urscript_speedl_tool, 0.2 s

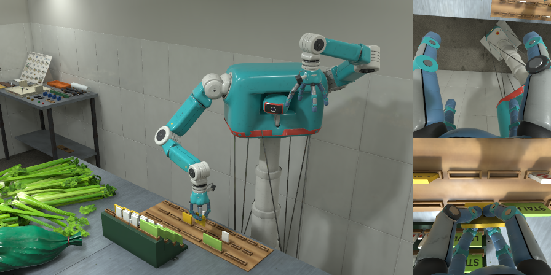R -21 969 1583, 1 100 -2, 8 -2 -100, 5, tips 0 -10 121, 11 0 122, 0 8 122, -8 0 122. L 365 442 1504, 0 100 0, -99 0 -14, 126, tips 0 73 123, 73 0 123, 0 -73 123, -73 0 123. Base. Camera 1063, 0 36 93, 100 -1 0

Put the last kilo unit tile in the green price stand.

speedl(in_tool([-0.215, -0.018, -0.097, -0.02, -0.03, 0.00]), a=5) # right
rq_move(255) # right
set_thumb([0.000, 0.000, 0.000]) # right
set_index([0.000, 0.000, 0.000]) # right
set_middle([0.000, 0.000, 0.000]) # right
set_ring([0.000, 0.000, 0.000]) # right
speedl(in_tool([0.000, 0.000, 0.000, 0.00, 0.00, 0.00]), a=5) # left
rq_move(0) # left
set_thumb([0.000, 0.000, 0.000]) # left
set_index([0.000, 0.000, 0.000]) # left
set_middle([0.000, 0.000, 0.000]) # left
set_ring([0.000, 0.000, 0.000]) # left
set_base([0.000, 0.000, 0.00])
